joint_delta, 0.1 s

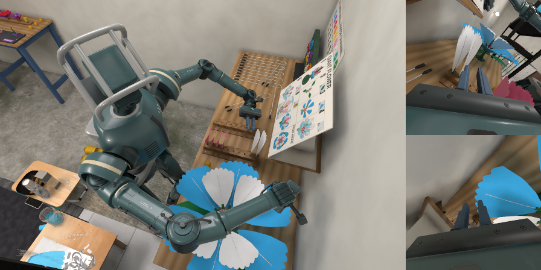R joints 96 20 -99 61 -75 60 71, 645 -57 1045, 28 38 -89, -47 -75 -46, 20. L joints 47 66 -75 66 -8 75 -100, 463 322 939, 21 -96 -16, -92 -25 30, 17. Torso joints 443. Base. Camera 453 -434 1877, -19 56 -81, 96 28 -3

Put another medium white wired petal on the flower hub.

R500501500501500500500500 L480420525373524583406500 B500500500
